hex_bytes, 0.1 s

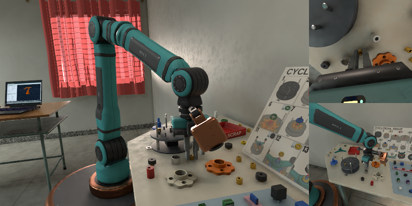R 99 265 570, 0 100 0, 100 0 -1, 13. Camera 282, -1 17 99, 100 6 0

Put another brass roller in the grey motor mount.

8667B4729800800800FFF
